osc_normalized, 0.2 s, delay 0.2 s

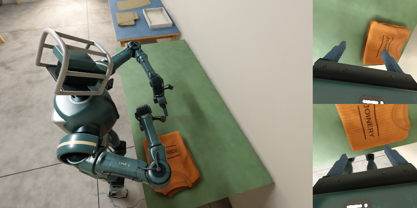R 331 -39 1061, 18 -6 -98, 20 -97 10, 99. L 419 150 1026, 26 -29 -92, 18 -92 34, 97. Base. Camera 305 -493 1943, 6 60 -80, 100 -5 3

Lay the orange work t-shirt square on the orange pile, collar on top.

[0.015, -0.166, 0.099, 0.050, -0.035, -0.002, -0.93, -0.085, 0.021, 0.100, -0.006, -0.050, 0.026, -0.92, 0.000, 0.000, 0.000]
